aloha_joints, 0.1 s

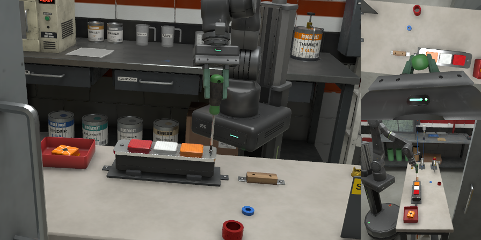R joints -26 13 104 10 40 -25, 460 154 234, 30 28 -91, 69 -72 1, 33. Torso joints 527. Base. Camera 1318 695 546, -75 -56 -36, -62 79 5
[-0.455, 0.225, 1.820, 0.182, 0.698, -0.429, 0.30, 0.527, 0.000, 0.000, 0.000]

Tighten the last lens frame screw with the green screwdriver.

[-0.543, 0.222, 1.881, -0.077, 0.632, 0.155, 0.21, 0.526, 0.000, 0.000, 0.000]
